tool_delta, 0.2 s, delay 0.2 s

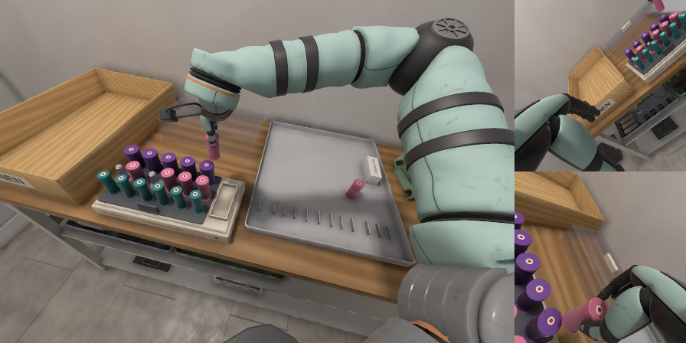R -79 304 380, 1 100 0, -23 0 97, 14, tips 13 21 104, 13 59 105, 6 37 54. L -538 205 25, 0 100 0, -6 0 -100, 81, tips 13 10 103, 18 -89 104, 3 -90 105. Base. Head -27 37. Camera 1298, 7 73 68, 100 -9 0

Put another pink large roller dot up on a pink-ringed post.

R597497498500501493486t501511498i501488497m500500500 L500500500500500500500 B500500500
